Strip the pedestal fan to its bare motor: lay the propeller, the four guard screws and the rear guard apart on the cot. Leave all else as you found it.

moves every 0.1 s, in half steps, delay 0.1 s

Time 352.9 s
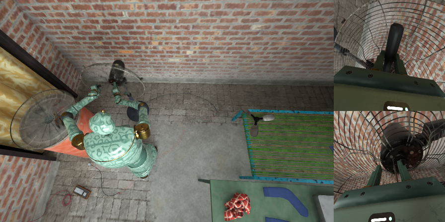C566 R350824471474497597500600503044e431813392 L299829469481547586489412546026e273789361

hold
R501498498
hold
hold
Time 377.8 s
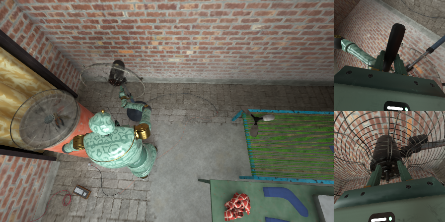C566 R363840470474497597500600503044e441820390 L353873379574520564438559552026e265827303

L500474524483522475500
L499472529482522474500
L499472529480522476500
L499472529482522477500
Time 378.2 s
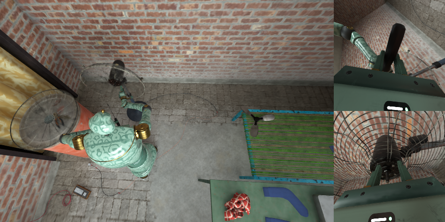C566 R363840470474497597500600503044e441820390 L354867384588511547463578551026e261815326

L499470529483520475500
L499470529483520473500
L499470529482520474500
L499468529482522474500
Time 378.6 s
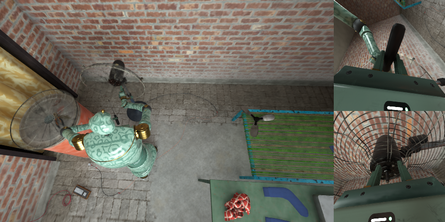C566 R363840470474497597500600503044e441820390 L354862389594500533484588544026e263812335

L499468529483522473500
L499468529483520473500
L499468529482520474500
L497468528482520474500
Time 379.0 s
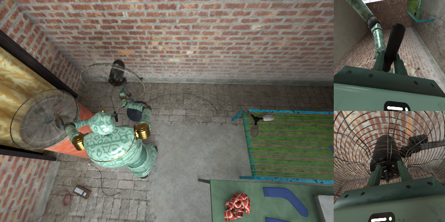C566 R363840470474497597500600503044e441820390 L353854396597483517511595530026e271812348

L497468528483520473500
L496466529483520473500
L496466529482520474500
L496466529482520474500
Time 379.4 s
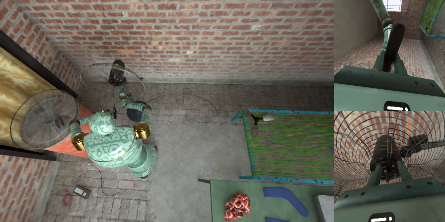C566 R363840470474497597500600503044e441820390 L352849402595468506531594516026e278814353

L496466529483520473500
L497470528484518474500
L498480516489510485500
hold
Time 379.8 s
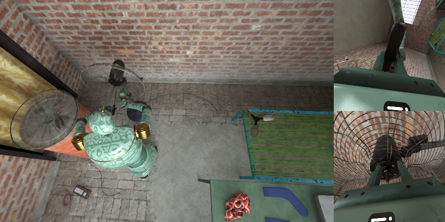C566 R363840470474497597500600503044e441820390 L351842408587451497549587498026e290819359

L498498499500500497500
L500500500
hold
L501498498
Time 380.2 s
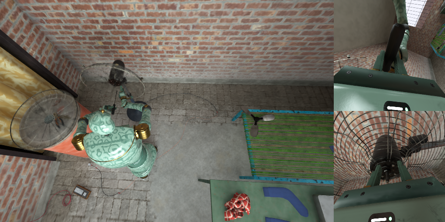C566 R363840470474497597500600503044e441820390 L351841409586448497551586495026e292820360

hold
hold
hold
Le499508492
